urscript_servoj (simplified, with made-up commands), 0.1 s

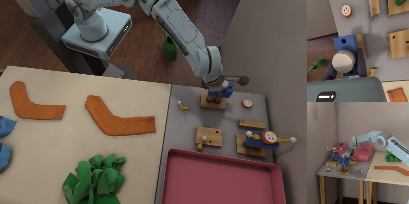R joints 11 59 -15 57 26 52 112, 798 -181 126, 49 12 -87, 24 -97 0, 41. Torso joints 460. Camera 713 -565 701, -22 38 -90, 91 40 -5
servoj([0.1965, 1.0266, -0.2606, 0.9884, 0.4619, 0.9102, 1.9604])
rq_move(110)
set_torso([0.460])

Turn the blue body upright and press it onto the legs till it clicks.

servoj([0.1992, 1.0375, -0.2533, 0.9955, 0.4738, 0.8905, 1.9546])
rq_move(250)
